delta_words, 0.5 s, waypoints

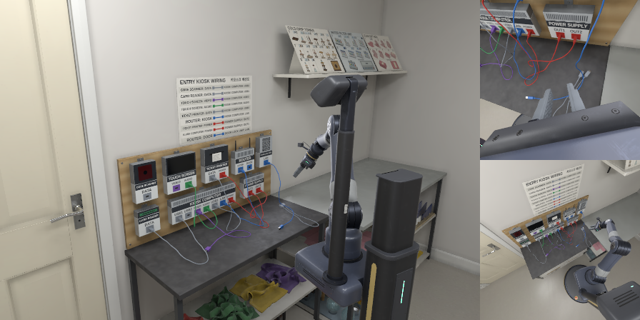R 301 577 1789, -56 81 17, 29 -1 96, 31. Base. Camera 820, 0 27 96, 100 0 0

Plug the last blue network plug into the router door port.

R left 47 down 79 near 83 ccw 32 B500500500
